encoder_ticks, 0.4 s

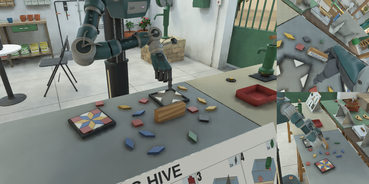R joints 28 39 -67 126 3 -100 91, 402 -90 935, 0 1 -100, 92 -39 0, 72, tips 15 -12 123, 15 106 124, 6 43 74, -10 40 66, -22 39 59. Torso joints 843. Base. Camera 956 -732 1312, -68 59 -45, 67 75 -3
2365,2488,1282,3481,2085,907,3080,72,15,-12,123,15,106,124,6,43,74,-10,40,66,-22,39,59,843,0,0,2048

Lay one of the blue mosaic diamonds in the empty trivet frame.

2366,2507,1301,3472,2103,925,3077,56,15,0,124,15,93,125,6,43,75,-10,40,66,-21,39,60,843,0,0,2048
